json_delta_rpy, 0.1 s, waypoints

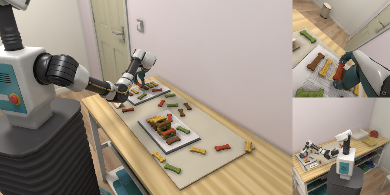R 607 -271 67, 0 -1 -100, 61 80 -1, 64, tips 14 8 124, 24 87 125, 7 88 125, -10 43 56, -22 42 50. Base. Camera -619 -729 734, 82 28 -51, 29 -95 -5

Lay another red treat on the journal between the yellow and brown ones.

{"arm": {"position": {"x": -2.2, "y": 2.9, "z": -25.6}, "rotation": {"roll": 0.1, "pitch": 0.2, "yaw": -1.0}, "grip": 0.52, "thumb": {"thumb_x": 1.1, "thumb_y": 12.7, "thumb_z": -0.7}, "index": {"index_x": -1.0, "index_y": -9.9, "index_z": -0.1}, "middle": {"middle_x": 0.1, "middle_y": -1.8, "middle_z": 0.1}, "ring": {"ring_x": -0.1, "ring_y": 0.2, "ring_z": -0.2}, "little": {"little_x": 0.5, "little_y": -0.5, "little_z": 0.2}}, "base": {"forward": -0.3, "left": -0.2, "turn_left": 0.0}}
